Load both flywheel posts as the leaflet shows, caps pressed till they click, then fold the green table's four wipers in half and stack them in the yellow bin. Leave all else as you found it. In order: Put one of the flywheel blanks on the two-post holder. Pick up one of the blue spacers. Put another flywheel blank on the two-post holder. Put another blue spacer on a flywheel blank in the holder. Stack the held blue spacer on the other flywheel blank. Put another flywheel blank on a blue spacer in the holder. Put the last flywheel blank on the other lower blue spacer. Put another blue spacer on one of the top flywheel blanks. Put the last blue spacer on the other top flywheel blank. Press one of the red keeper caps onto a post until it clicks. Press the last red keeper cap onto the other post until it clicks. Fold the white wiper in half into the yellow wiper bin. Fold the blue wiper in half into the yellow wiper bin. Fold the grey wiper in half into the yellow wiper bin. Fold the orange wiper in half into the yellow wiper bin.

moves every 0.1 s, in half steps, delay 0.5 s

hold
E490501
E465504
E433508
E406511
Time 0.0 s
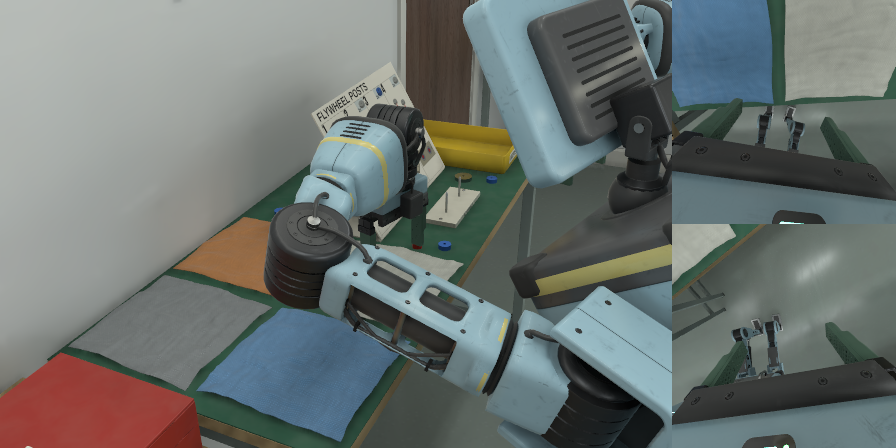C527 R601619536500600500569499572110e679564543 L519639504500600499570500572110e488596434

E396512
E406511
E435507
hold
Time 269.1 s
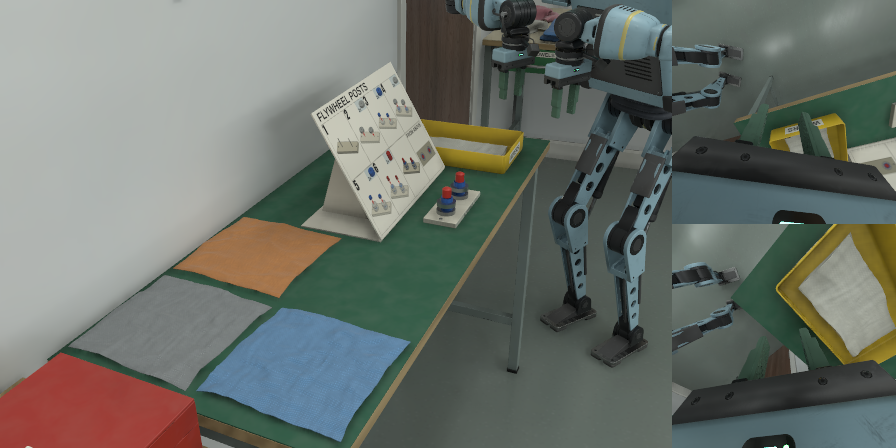C527 R611641716500600500415500448043e589586789 L636641676500600500414500448043e698589630

B501504499
B502505498
B503506497
B503507497
B503508497
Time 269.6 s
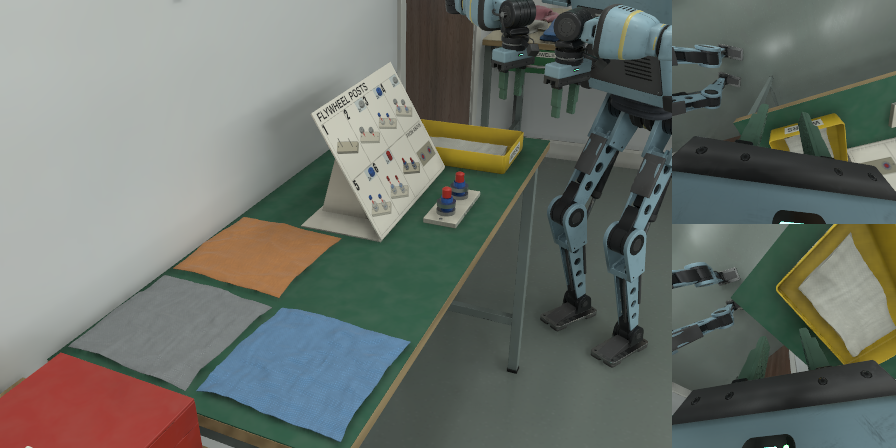C527 R611641716500600499415500448043e589586789 L636641676500600500414500448043e698589630

B504509496
B504510496
B504511496
B505512495
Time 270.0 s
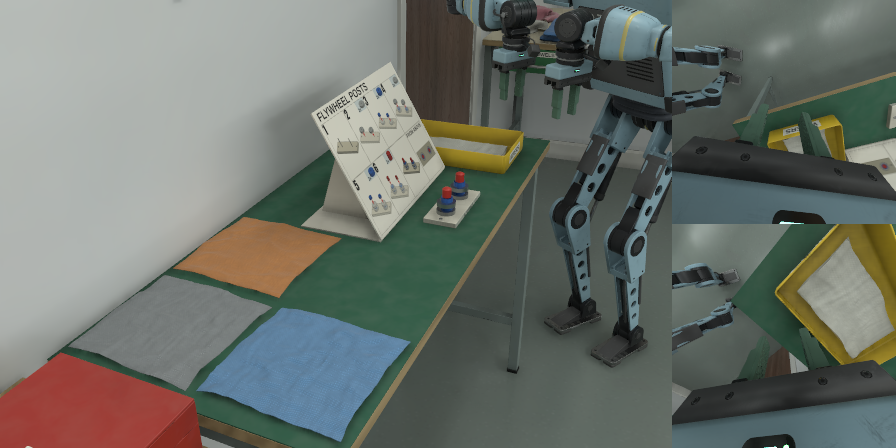C527 R611641714500600499414500449043e590586788 L636641673500600500414500449043e697589627

B506513494
B506514494
B506515494
B507516493
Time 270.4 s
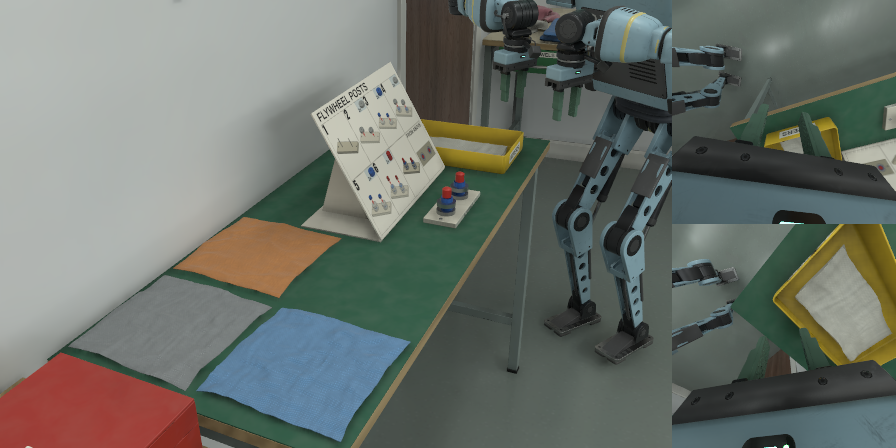C527 R611641711500600499414500450043e591586785 L635641670500600500414500450043e697589623

B507517493
B508518493
B508519492
B508520491
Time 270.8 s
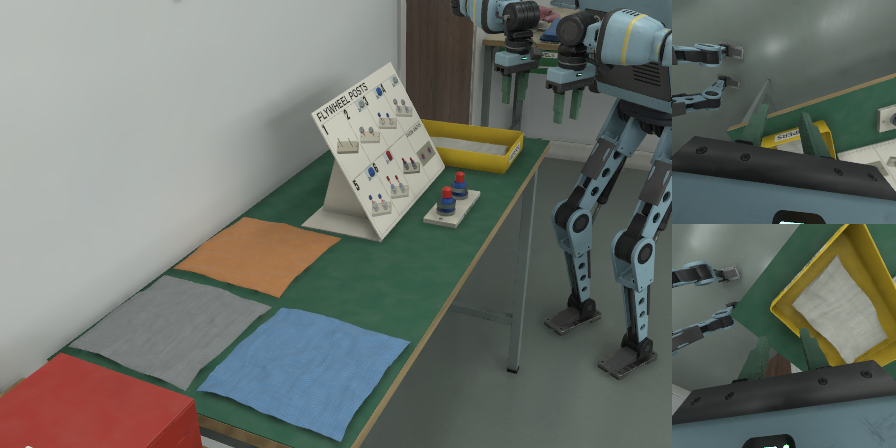C527 R611641706500600499413500451043e592586781 L635641665500600500413500451043e695589618

B509521491
B509522491
B509523491
B510523490
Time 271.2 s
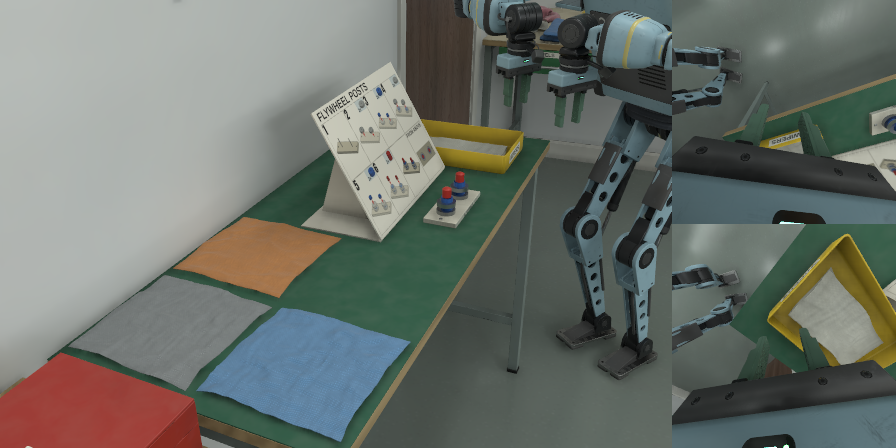C527 R611641700500600499412500453043e593586775 L634641658500600500412500453043e693589610

B511524490
B511525490
B511526489
B511527488
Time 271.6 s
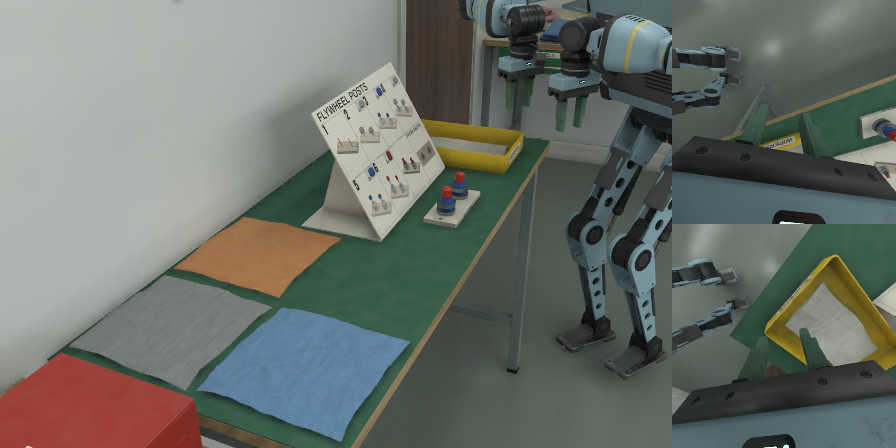C527 R611641694500600499411500455043e595586768 L632641651500600500410500455043e690589600

B511528488
B512529489
B513529488
B513530487
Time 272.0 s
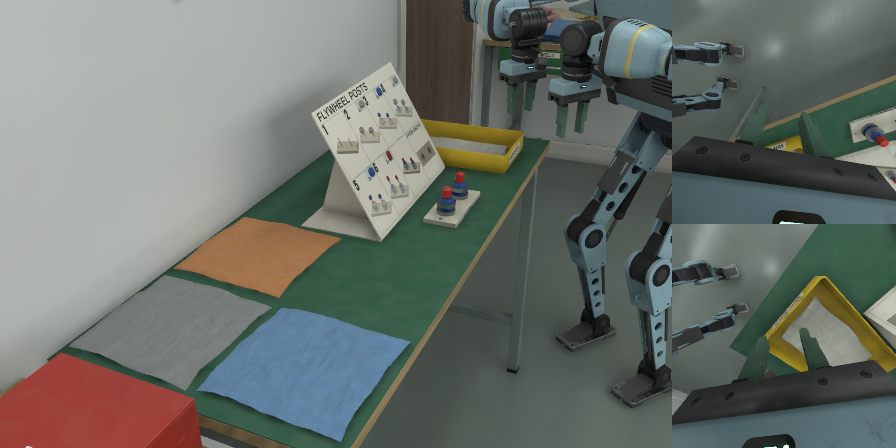C527 R610641685500600499409500458043e597586760 L630641641500600500409500459043e687589590

B513531487
B513531487
B513532487
B514533487
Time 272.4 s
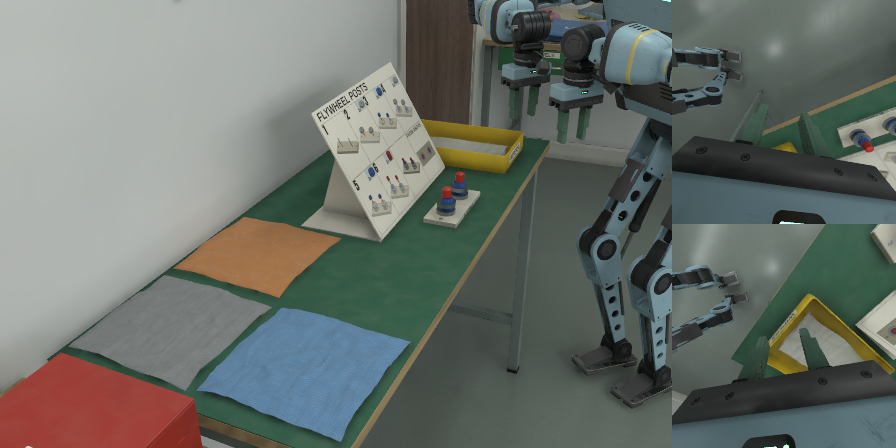C527 R610641675500600499408500462043e599586751 L628641631500600500408500462043e682589577

B515533486
B515534486
B514535485
B514535485
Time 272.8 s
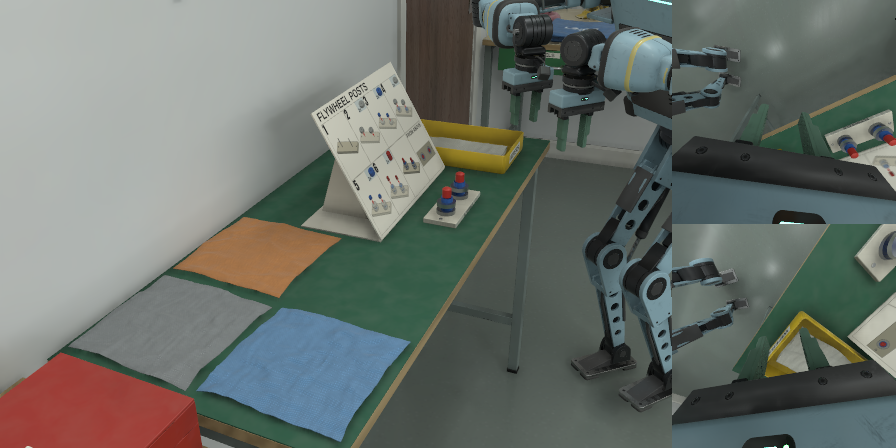C527 R608641664500600500406500465043e600586741 L624641619500600500406500466043e677589564

B515535485
B516536485
B516537485
B516537485
